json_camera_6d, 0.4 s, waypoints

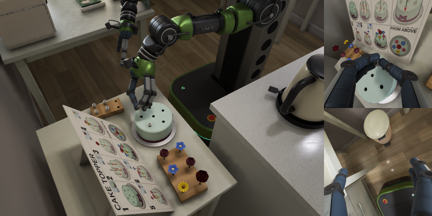R -170 -222 1103, -24 83 51, -17 -55 82, 126, tips 0 -75 146, 12 74 147, -12 74 147. L -70 -8 800, -9 99 -6, -79 -3 61, 0, tips 0 9 144, 12 -5 144, -12 -11 147. Base. Camera 730, 0 -64 -77
{"right": {"position": [-0.170, -0.222, 1.103], "rotation": [-0.958, -0.108, -0.267, -0.165, -0.552, 0.817], "gripper": 0.126, "thumb": [0.000, -0.075, 0.146], "index": [0.012, 0.074, 0.147], "middle": [-0.012, 0.074, 0.147]}, "left": {"position": [-0.070, -0.008, 0.800], "rotation": [-0.607, -0.103, -0.788, -0.790, -0.029, 0.613], "gripper": 0.000, "thumb": [0.000, 0.009, 0.144], "index": [0.012, -0.005, 0.144], "middle": [-0.012, -0.011, 0.147]}, "base": [0.000, 0.000, 0.000]}

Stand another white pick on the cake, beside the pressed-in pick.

{"right": {"position": [-0.170, -0.222, 1.103], "rotation": [-0.958, -0.108, -0.267, -0.165, -0.552, 0.817], "gripper": 0.126, "thumb": [0.000, -0.075, 0.146], "index": [0.012, 0.074, 0.147], "middle": [-0.012, 0.074, 0.147]}, "left": {"position": [-0.072, -0.001, 0.811], "rotation": [-0.653, -0.083, -0.752, -0.756, 0.012, 0.655], "gripper": 0.000, "thumb": [0.000, 0.003, 0.141], "index": [0.012, -0.005, 0.143], "middle": [-0.012, 0.000, 0.142]}, "base": [0.000, 0.000, 0.000]}
